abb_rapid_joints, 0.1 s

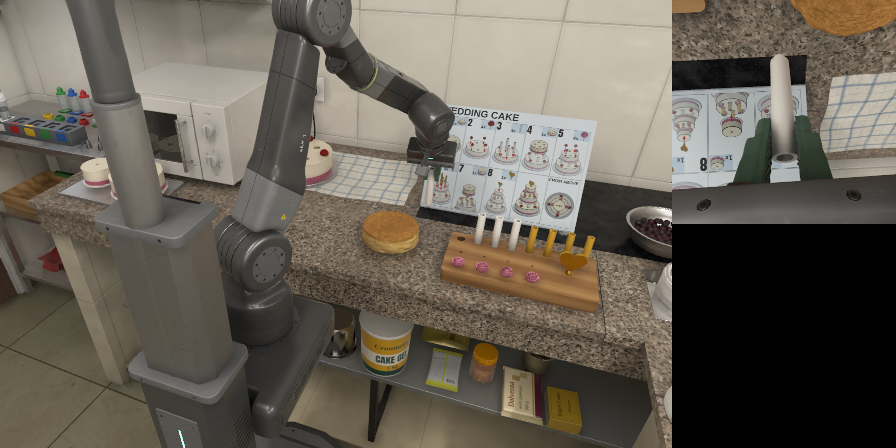R joints 26 30 89 24 37 -45, 550 -246 171, 50 2 -86, -5 100 0, 18. Torso joints 484. Base. Camera -577 -417 743, 78 30 -54, 35 -94 -1
MoveAbsJ [26.1,29.5,88.8,23.8,37.0,-45.2], vmax, fine, tool0;
g_MoveTo 17.7;
Set_torso [484.3];
Set_base [0.0,0.0,0.0];

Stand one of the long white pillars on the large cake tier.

MoveAbsJ [18.1,29.1,89.2,21.1,35.5,-39.0], vmax, fine, tool0;
g_MoveTo 11.7;
Set_base [-0.1,0.0,0.0];
